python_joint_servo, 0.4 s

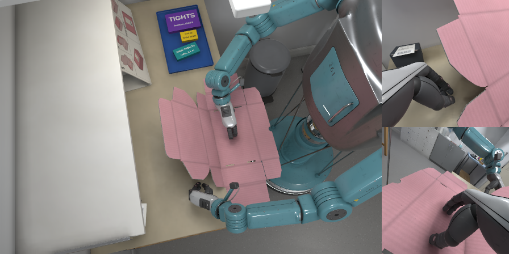R joints 46 22 -60 79 79 -64 -46, 420 -35 18, -17 4 -99, 7 100 3, 62, tips 17 7 124, 21 84 126, 4 84 125. L joints 40 19 -21 56 67 -53 -9, 594 174 32, -11 -56 -82, -98 20 0, 2, tips 15 -34 124, 21 -51 126, 4 -51 125. Torso joints 349. Base. Camera 641 353 1135, -5 -35 -94, -98 21 -2
right.servo_j([0.808, 0.388, -1.047, 1.380, 1.386, -1.126, -0.803])
right.gripper.move(0.062)
right.move_thumb(0.017, 0.007, 0.124)
right.move_index(0.021, 0.084, 0.126)
right.move_middle(0.004, 0.084, 0.125)
left.servo_j([0.704, 0.337, -0.371, 0.980, 1.175, -0.929, -0.150])
left.gripper.move(0.002)
left.move_thumb(0.015, -0.034, 0.124)
left.move_index(0.021, -0.051, 0.126)
left.move_middle(0.004, -0.051, 0.125)
torso.move(0.349)
base.move(0.000, 0.000, 0.000)

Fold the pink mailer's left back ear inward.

right.servo_j([0.795, 0.383, -1.049, 1.356, 1.390, -1.116, -0.829])
right.gripper.move(0.057)
right.move_thumb(0.014, 0.012, 0.125)
left.servo_j([0.576, 0.385, -0.380, 1.198, 1.121, -0.929, -0.041])
left.gripper.move(0.000)
left.move_thumb(0.015, -0.041, 0.125)
